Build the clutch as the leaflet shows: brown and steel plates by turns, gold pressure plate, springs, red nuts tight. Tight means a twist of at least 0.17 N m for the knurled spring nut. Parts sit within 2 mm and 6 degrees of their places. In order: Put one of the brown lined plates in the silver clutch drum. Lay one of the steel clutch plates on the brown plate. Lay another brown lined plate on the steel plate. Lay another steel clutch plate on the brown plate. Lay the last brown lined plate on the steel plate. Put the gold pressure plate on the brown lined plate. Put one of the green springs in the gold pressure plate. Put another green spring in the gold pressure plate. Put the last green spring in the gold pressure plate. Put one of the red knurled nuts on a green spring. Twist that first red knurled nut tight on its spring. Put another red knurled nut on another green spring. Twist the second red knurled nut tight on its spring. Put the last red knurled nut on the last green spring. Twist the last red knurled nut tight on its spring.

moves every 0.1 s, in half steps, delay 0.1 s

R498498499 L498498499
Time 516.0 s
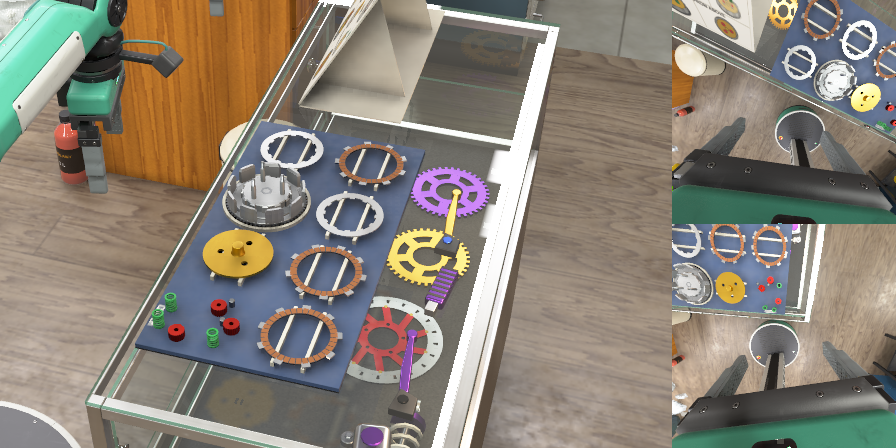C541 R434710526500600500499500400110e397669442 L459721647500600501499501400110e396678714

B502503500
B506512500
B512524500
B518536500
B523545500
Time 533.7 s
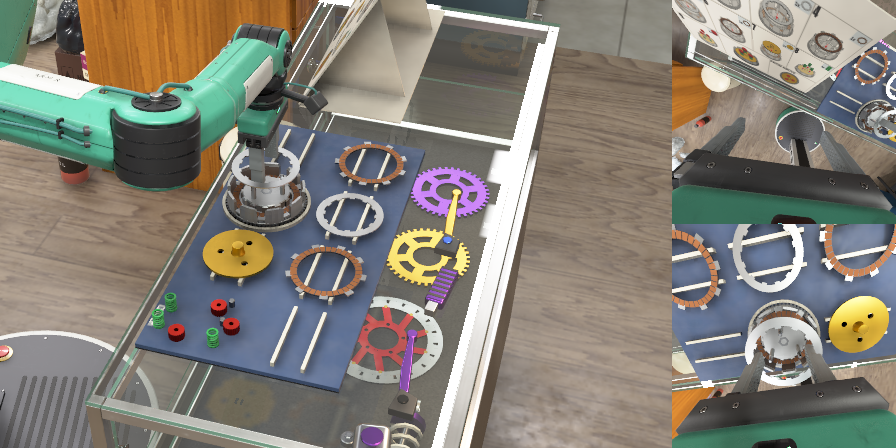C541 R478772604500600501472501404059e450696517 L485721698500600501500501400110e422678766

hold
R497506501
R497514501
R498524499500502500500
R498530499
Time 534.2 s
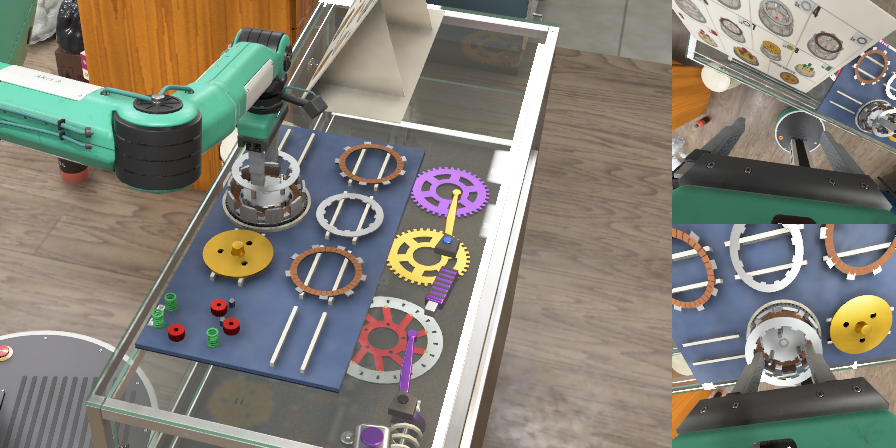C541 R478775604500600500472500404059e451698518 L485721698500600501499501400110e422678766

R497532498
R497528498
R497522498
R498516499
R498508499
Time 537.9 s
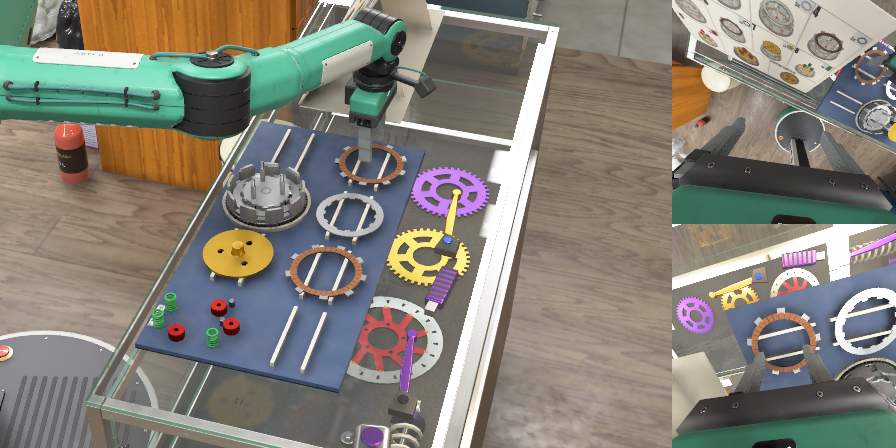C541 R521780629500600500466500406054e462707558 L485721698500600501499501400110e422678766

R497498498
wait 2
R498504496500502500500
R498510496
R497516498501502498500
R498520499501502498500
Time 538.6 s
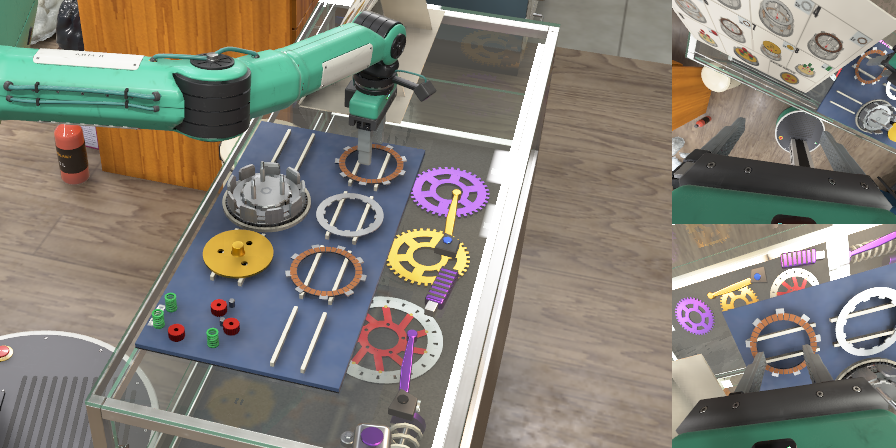C541 R521782628500600500464500407054e462708558 L485721699500600501500501400110e422678766

R497522498
R497520498
R498516496
R499510497
R498504499
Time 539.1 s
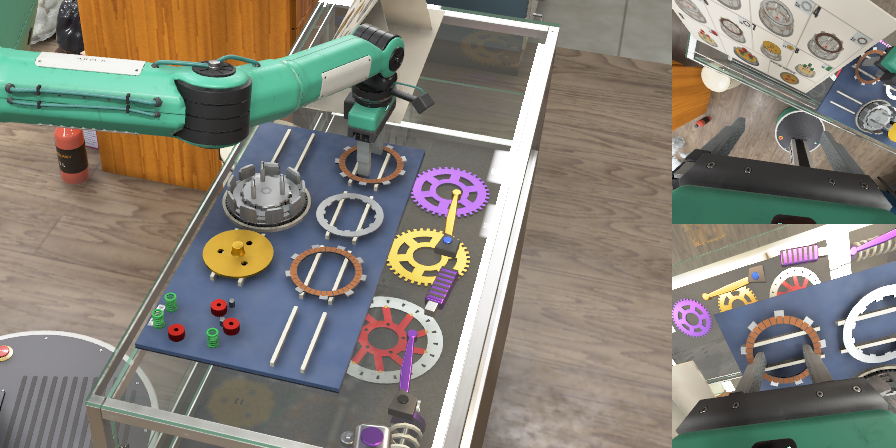C541 R521787628500600500464500407054e462711558 L485721699500600501500501400110e422678766

R497502498500500500516
R497500498
hold
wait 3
R495488497
R491474495
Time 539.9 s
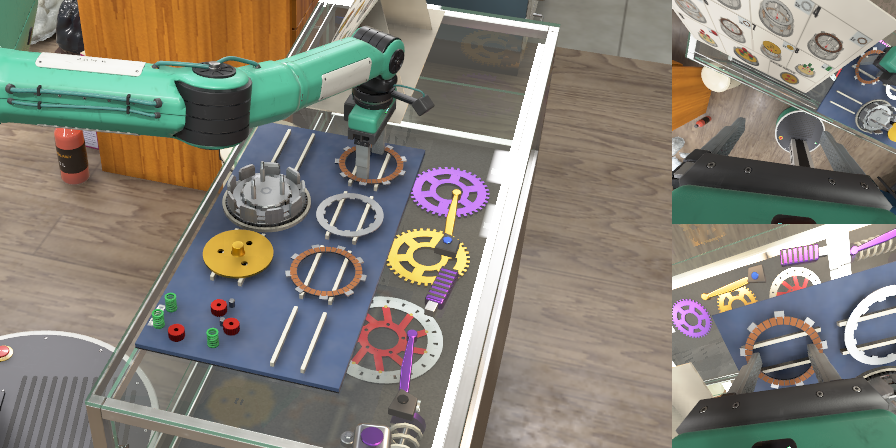C541 R521788628500600500464500407067e462711558 L485721699500600501500501400110e422678766

R477454487500498500500
R461440476500494500500e497458457
R440436464500492500500
R422444456500492500500
R411464450502490501500
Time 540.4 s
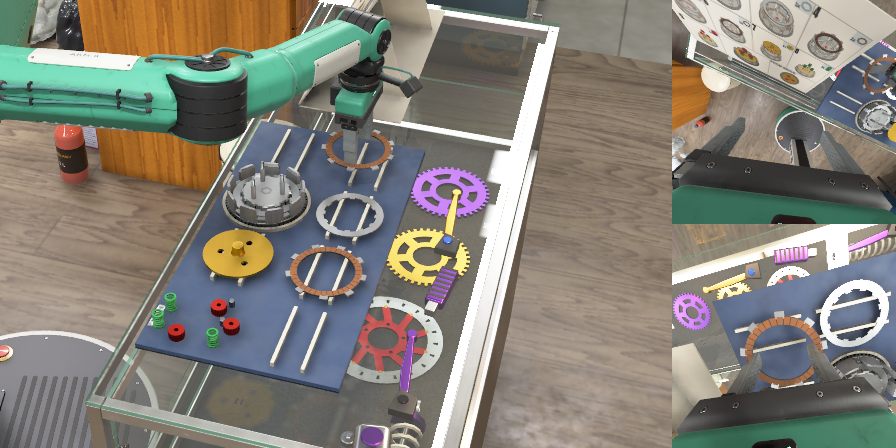C541 R513776624501600500467500406067e461702548 L485721699500600501499501400110e422677766

R406482447502490501500
R404496446499492502500
R406500447499492502500
R416502453499492502500e473492439
R430502461499492502500e476492450
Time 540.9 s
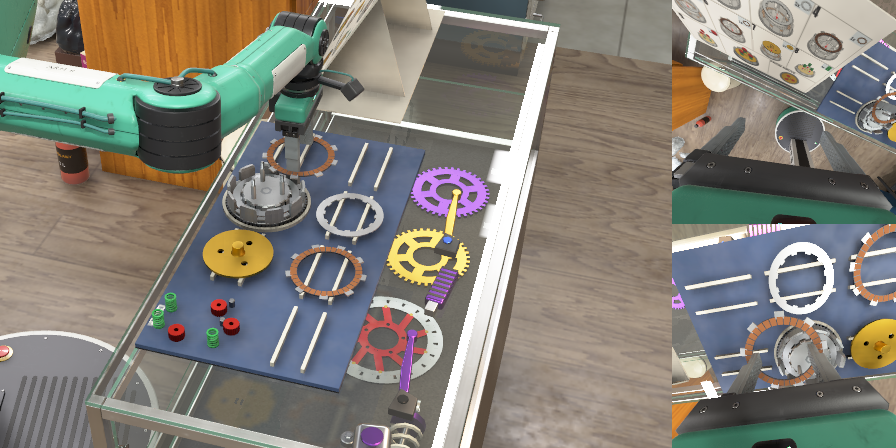C541 R487772609501600500476500403067e453697523 L485721698500600501500501400110e422678766

R450502471501494503500e484498471
R469500482501496503500
hold
R495500497500498500500
hold
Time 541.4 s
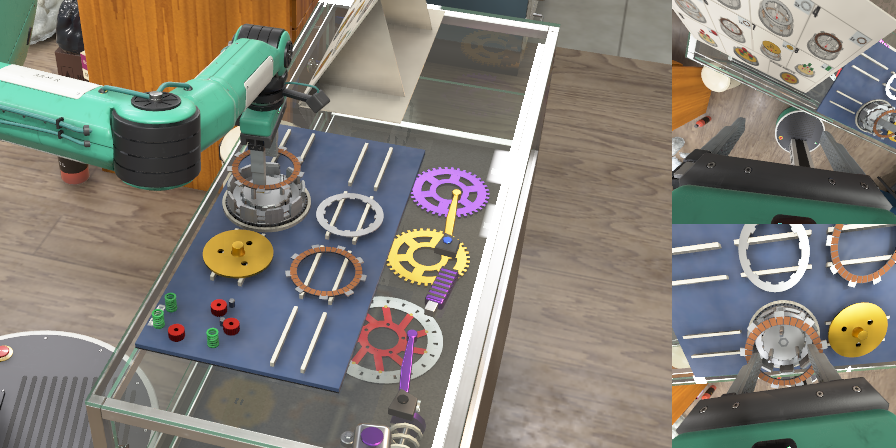C541 R478772604500600500480500402067e450696517 L485721698500600501500501400110e422678766

hold
R497506501
R497514501
R498524499
R498530499
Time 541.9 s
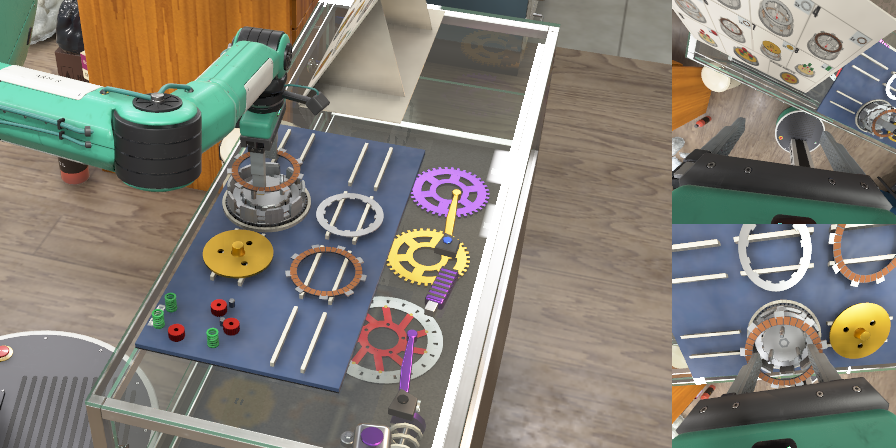C541 R478774604500600500481500402067e451697518 L485721698500600501499501400110e422678766

R498532499
R498528499
R498520499
R497514498
R497508498
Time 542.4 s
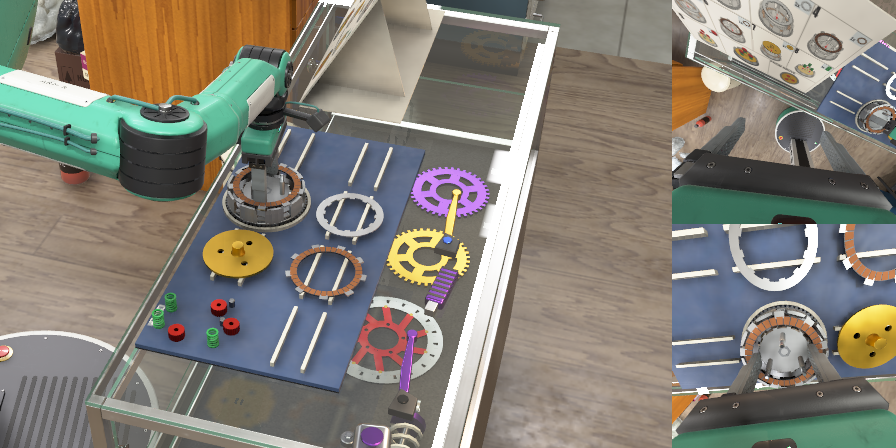C541 R478782604500600500480500402067e451702519 L485721698500600501500501400110e422678766

R498504499
hold
hold
R498498499500500500492
hold
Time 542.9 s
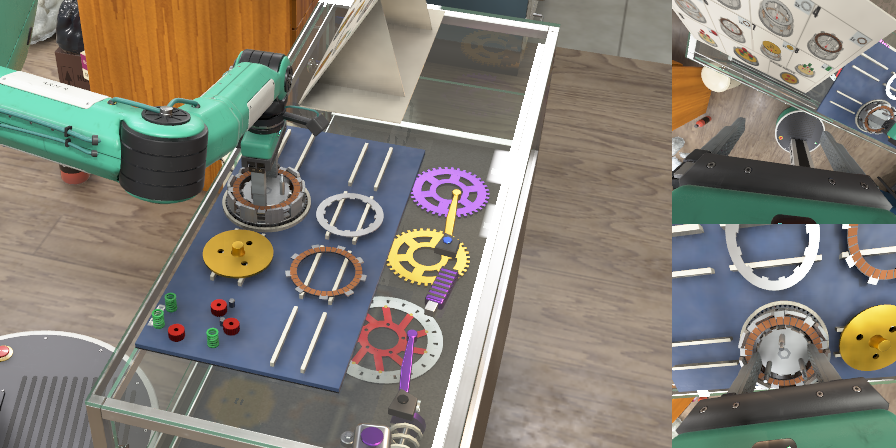C541 R478783604500600500481500402060e451702519 L485721698500600501500501400110e422678766

hold
hold
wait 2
R497488498
R498476496
R499458497
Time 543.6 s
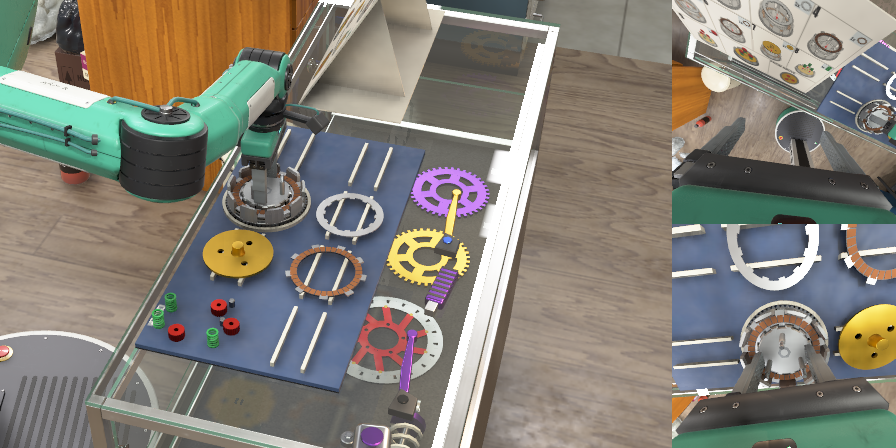C541 R478781604500600500481500402059e451701518 L485721698500600501500501400110e422678766

R498448499
R500450500
R504458498500500500491
R520476493500498500500
R537490487500496500500
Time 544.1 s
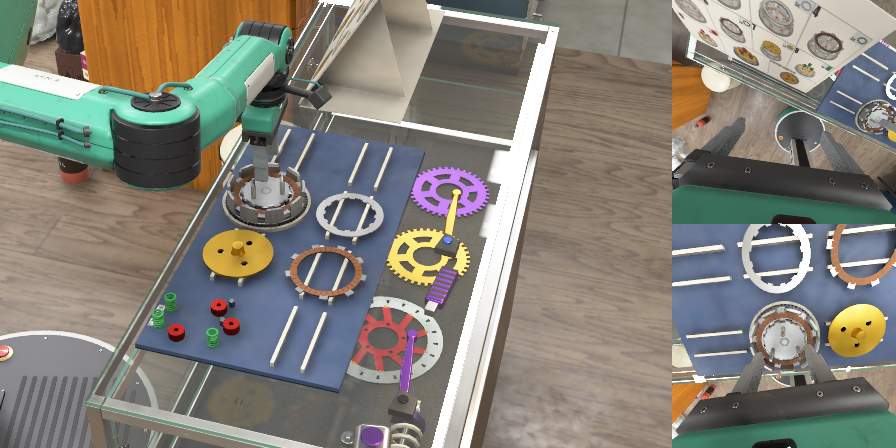C541 R480770604500600500481500402050e450696517 L485721698500600501500501400110e422678766

R556498481500494500500e503500506
R576500476498494499500e509502517
R586506473498494499500e511512518
R589514472500494500500e514518524
R578530475500494500500
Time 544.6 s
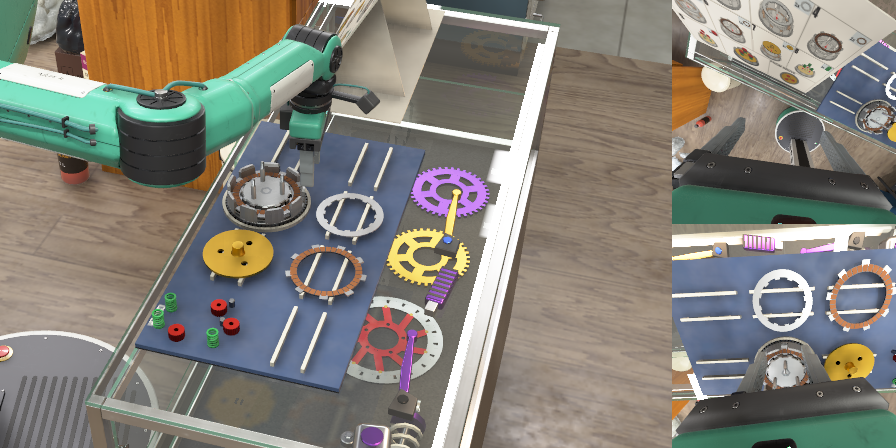C541 R501771598499600500487500401050e452697521 L485721698500600501500501400110e422678766

R565544479
R543542485499496497500
R524530490
R510514494501498498500
hold
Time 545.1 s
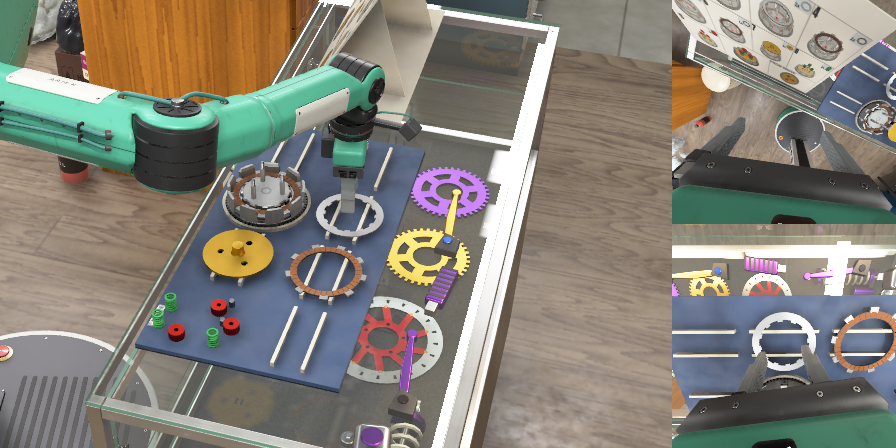C541 R512780595500600500490500401050e454703524 L485721698500600501499501400110e422678766

hold
hold
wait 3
R497504498
R497510498500502500500
R497518498
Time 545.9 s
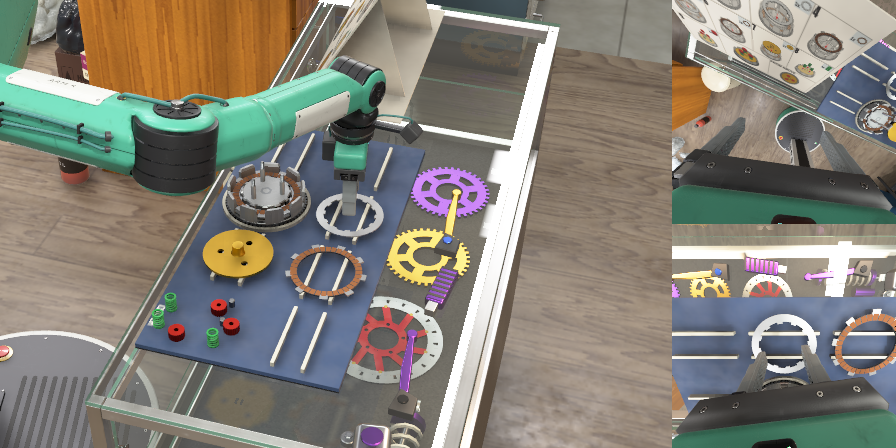C541 R512781595500600500489500401050e454704524 L485721698500600501500501400110e422678766

R497520498500502500500
R497520498
R498518499
R497516501
R497512498
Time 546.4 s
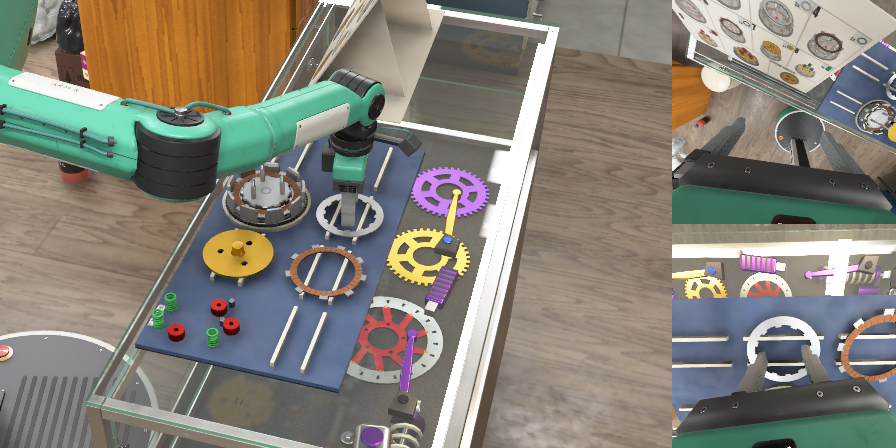C541 R512786595500600500488500401050e454706525 L485721698500600501500501400110e422678766

R497506498
R498500499500502500512
R498498499
hold
hold
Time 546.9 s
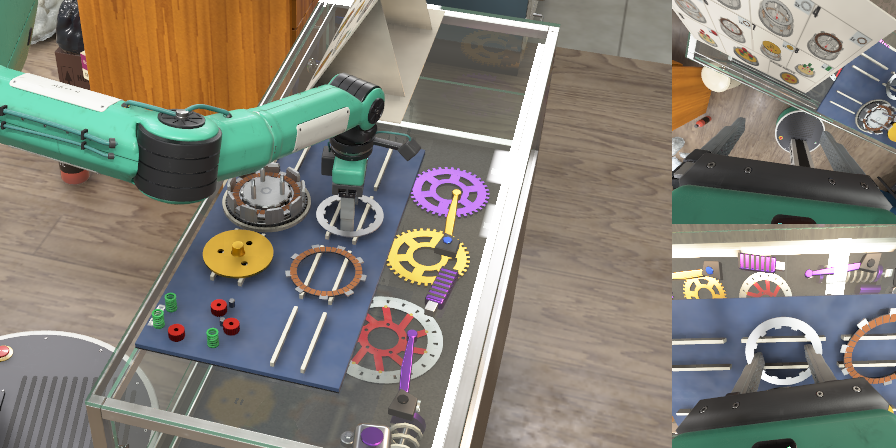C541 R512788595500600500487500401059e455708525 L485721698500600501500501400110e422678766

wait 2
R498490499
R496478500
R486458501501502498500
R474444506501506498500
R455434511500508500500
R436436516500508500500e492460486
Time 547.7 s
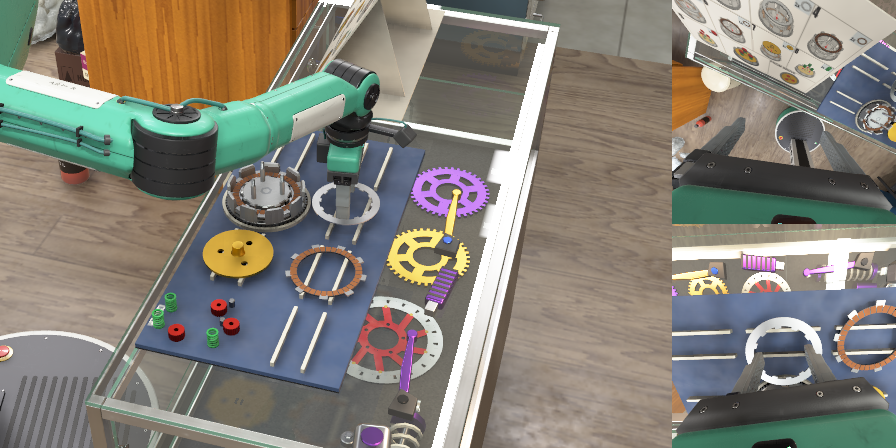C541 R508779596500600500485500401059e453701522 L485721698500600501500501400110e422678766

R419450521500506500500
R408466524500506500500
R408486524499508502500
R417500520501508503500
R436508516502508501500
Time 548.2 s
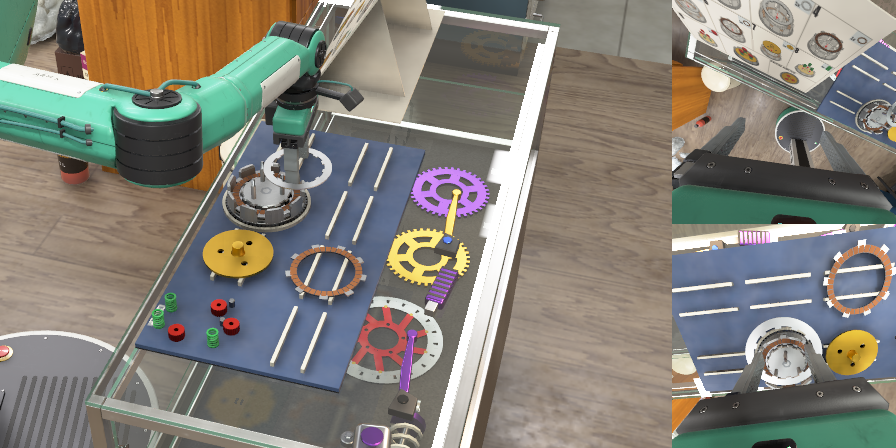C541 R488769601501600500479500402059e451695518 L485721698500600501500501400110e422678766

R454512513502508501500
R471510507
R486506501499504502500
R496502500
hold
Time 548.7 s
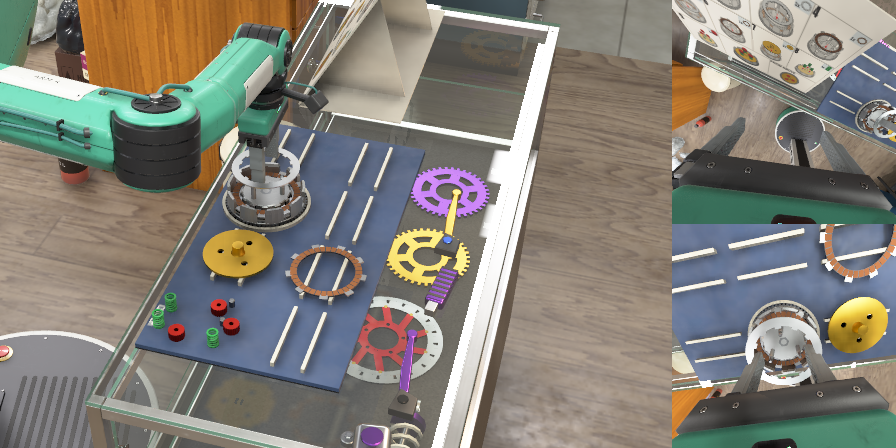C541 R478772604500600500473500404059e450697517 L485721698500600501500501400110e422678766

hold
hold
R497506498
R498514499e502504501
R498524499e505508507
R498528499
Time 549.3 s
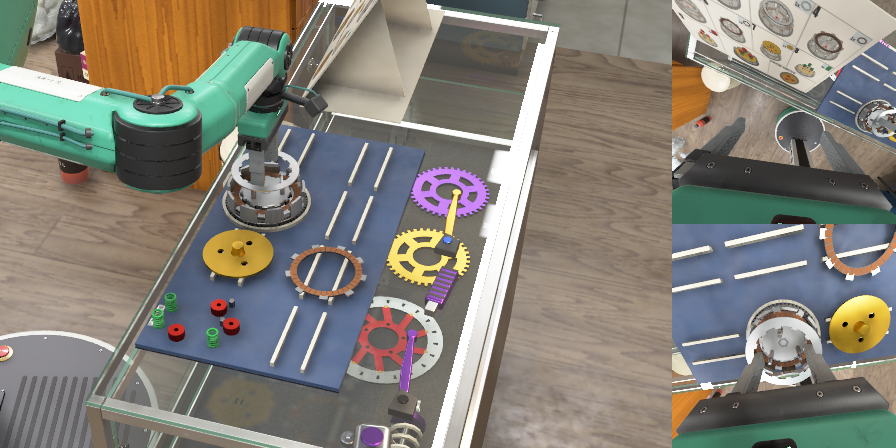C541 R478774604500600500473500404059e451697518 L485721698500600501500501400110e422678766

R498532499
R498528499
R498520499501500498500
R497516498
R497508498
